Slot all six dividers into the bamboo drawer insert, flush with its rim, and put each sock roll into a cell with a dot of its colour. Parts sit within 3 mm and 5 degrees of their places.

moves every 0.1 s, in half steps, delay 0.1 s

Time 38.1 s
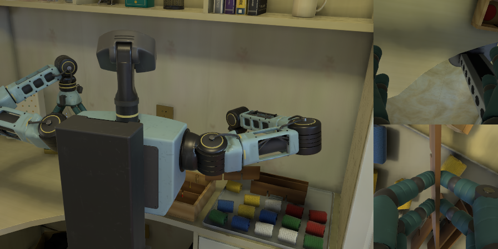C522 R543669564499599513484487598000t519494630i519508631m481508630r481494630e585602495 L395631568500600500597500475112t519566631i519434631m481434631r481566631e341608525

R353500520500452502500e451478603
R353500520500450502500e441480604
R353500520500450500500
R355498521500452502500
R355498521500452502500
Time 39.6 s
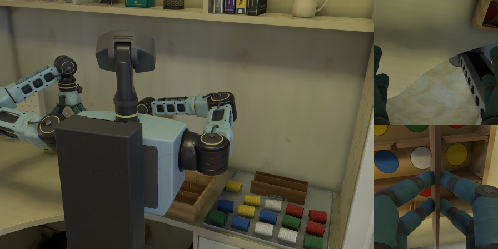C522 R457670578490599504409490541000t519494630i519508631m481508630r481494630e530602541 L395631568500600500597500475112t519566631i519434631m481434631r481566631e341608525

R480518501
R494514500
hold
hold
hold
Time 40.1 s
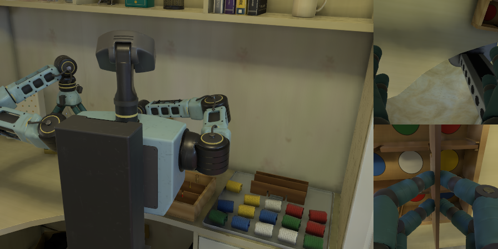C522 R454672579490599504408489539000t519494630i519508631m481508630r481494630e527604542 L395631568500600500597500475112t519566631i519434631m481434631r481566631e341608525

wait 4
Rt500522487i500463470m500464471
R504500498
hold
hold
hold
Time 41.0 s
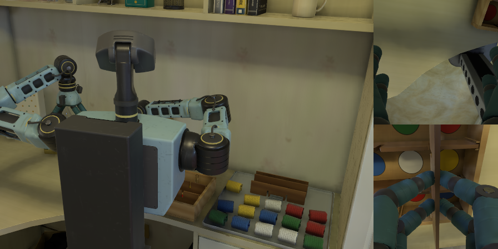C522 R454673579490599504409489539000t519494630i519508630m481508630r481494630e528604542 L395631568500600500597500475112t519566631i519434631m481434631r481566631e341608525

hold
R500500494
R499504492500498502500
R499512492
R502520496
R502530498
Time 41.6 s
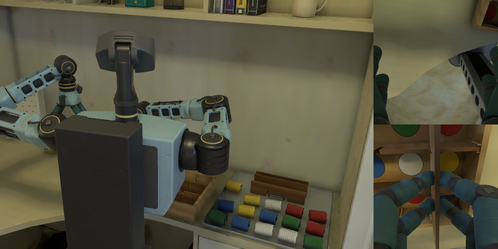C522 R454675578489599504408488538000t519494630i519508630m481508630r481494630e528605542 L395631568500600500597500475112t519566631i519434631m481434631r481566631e341608525

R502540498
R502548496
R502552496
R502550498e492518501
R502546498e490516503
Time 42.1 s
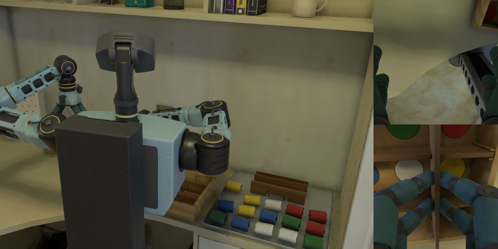C522 R454684578489599504408488538000t519494630i519508630m481508630r481493630e527610542 L395631568500600500597500475112t519566631i519434631m481434631r481566631e341608525

R502530498e492512501
hold
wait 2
Rt500512494i500479488m500479488r500519489
Rt500499500i500499500m500499500r500499500
Rt500498500i500502500m500502500r500498500
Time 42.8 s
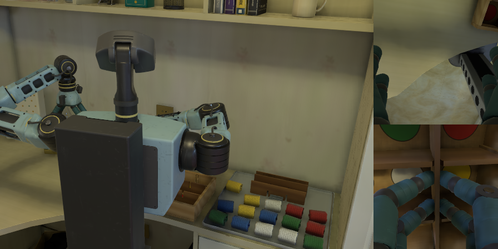C522 R454688578489599504408488538000t519492630i519509631m481509630r481492630e526612543 L395631568500600500597500475112t519566631i519434631m481434631r481566631e341608525

R502502498t500498500i500503500m500503500r500498500
hold
Rt500499500
R500486498
R500464496m500499500
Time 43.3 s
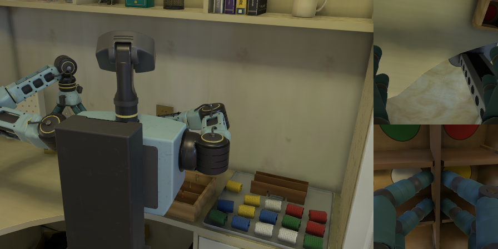C522 R454688578489599504408488538005t519490630i519511631m481511630r481490630e526612543 L395631568500600500597500475112t519566631i519434631m481434631r481566631e341608525

R514442495500504500500r500499500
R538432492500512500500
R571440489500522500500t500499500m500501500r500498500
R603464487500534500500t500498500i500501500e595464476
R627486484500540500500t500498501m500502501r500498501e606472467
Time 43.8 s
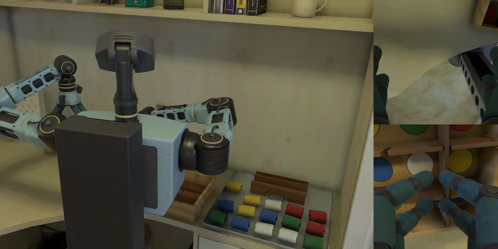C522 R464677577489599506413488547006t519489630i519512631m481511630r481489630e537605540 L395631568500600500597500475112t519566631i519434631m481434631r481566631e341608525

R637498483500544500500t500498501e611478457
R639504481500544500500e609486449
R639504483500546500500e604488441
R641504481500546500500
R641504481498546498500
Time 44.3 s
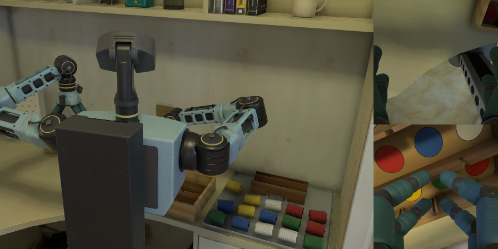C522 R492677574491599510432486572009t519487631i519512631m481513631r481487631e560601529 L395631568500600500597500475112t519566631i519434631m481434631r481566631e341608525

R641504481498546498500
R641506483498546498500
R641506483500546500500e571500417
R641506483500546500500e565502414
R641504481500546500500
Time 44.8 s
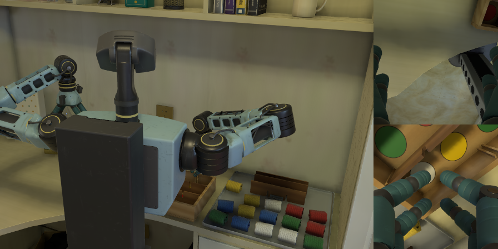C522 R521678571494599512459487590009t519487631i519512631m481513631r481487631e577602512 L395631568500600500597500475112t519566631i519434631m481434631r481566631e341608525

R641504481500546498500
R641506483500546498500
R639506483500546498500
R639506483500546498500e527514428
R639504483500546498500e522510432
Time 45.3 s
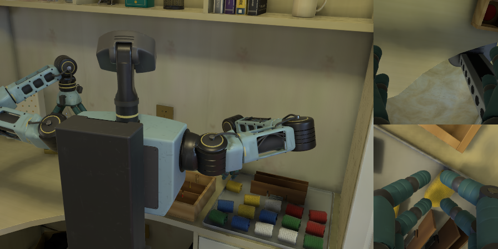C522 R550679568498599513491487599009t519487631i519512631m481513631r481487631e586605494 L395631568500600500597500475112t519566631i519434631m481434631r481566631e341608525

R639504483500544498500e516510441
R639504483500544500500e512510445
R639504483500544500500e509512455
R637504483502546498500e506510466
R623504484500542498500
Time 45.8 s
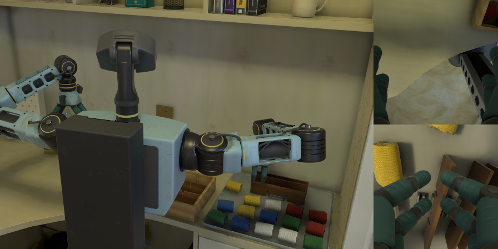C522 R579680564502599513523487596009t519487631i519512631m481513631r481487631e588607483 L395631568500600500597500475112t519566631i519434631m481434631r481566631e341608525

R601502485500534498500
R569502489500522498500
R538500494
hold
hold
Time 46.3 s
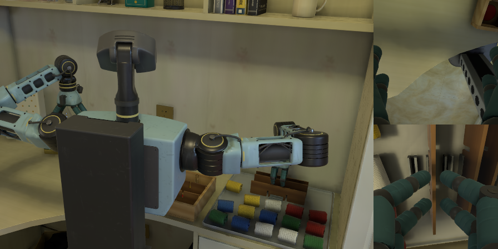C522 R594681563505599513538486592009t519487631i519512631m481513631r481487631e589608481 L395631568500600500597500475112t519566631i519434631m481434631r481566631e341608525

hold
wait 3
R496500500
hold
hold
hold
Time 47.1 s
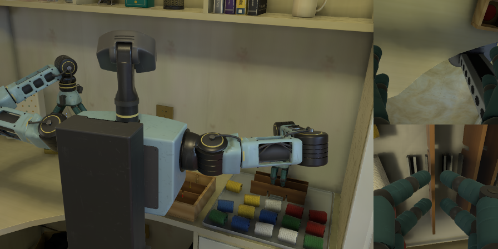C522 R593681563505599513538486592009t519487631i519512631m481513631r481487631e589608481 L395631568500600500597500475112t519566631i519434631m481434631r481566631e341608525

hold
R500516498500502500500
R500532498
R500542498
R500540496
R500528498502500500500
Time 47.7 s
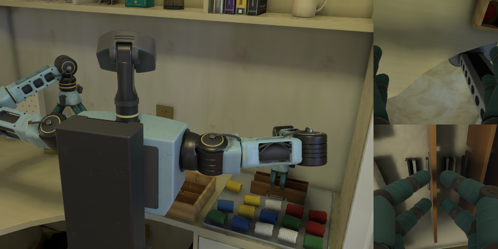C522 R594687563505599512538486591009t519487631i519512631m481513631r481487631e589609483 L395631568500600500597500475112t519566631i519434631m481434631r481566631e341608525

hold
hold
Rt500505500i500496501m500494500r500506500
hold
Rt500505500i500495500m500494500r500506500
